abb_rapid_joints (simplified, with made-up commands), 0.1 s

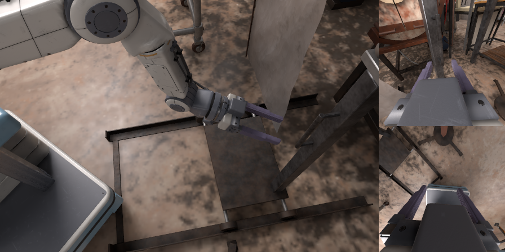R joints -42 31 104 0 45 42, 600 106 764, 0 0 -100, 0 -100 0, 80. L joints 55 78 90 -38 -64 8, 739 612 611, 90 33 -29, 34 -94 0, 50. Torso joints 526. Camera 755 274 1186, -30 35 -88, 82 57 -5
T_ROB_R: MoveAbsJ [-42.3,31.3,103.7,0.0,44.9,42.2], v10, fine, tool0;
T_ROB_R: g_MoveTo 80.0;
T_ROB_L: MoveAbsJ [55.3,78.0,90.3,-38.1,-63.8,7.7], v10, fine, tool0;
T_ROB_L: g_MoveTo 50.1;
Set_torso [526.3];

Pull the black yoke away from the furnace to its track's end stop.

T_ROB_L: MoveAbsJ [54.4,78.9,87.7,-37.6,-62.3,8.6], v150, fine, tool0;
